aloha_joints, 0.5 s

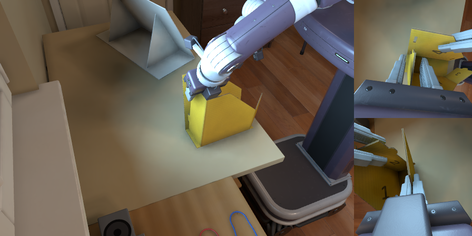R joints -21 3 63 89 19 -15 1, 496 -47 156, 63 14 -77, 5 -99 -14, 6. L joints -7 46 20 62 -143 -54 -103, 568 15 181, 1 -49 -87, -100 -4 1, 33. Torso joints 704. Base. Camera 836 564 729, -25 -64 -73, -93 36 0
[-0.127, 0.795, 0.345, 1.082, -2.501, -0.944, -1.794, 0.35, -0.358, 0.056, 1.100, 1.546, 0.330, -0.269, 0.009, 0.07, 0.704, 0.000, 0.000, 0.000]

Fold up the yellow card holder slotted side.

[-0.105, 0.762, 0.335, 1.096, -2.514, -0.978, -1.789, 0.43, -0.356, 0.067, 1.101, 1.538, 0.328, -0.268, 0.009, 0.00, 0.704, 0.000, 0.000, 0.000]
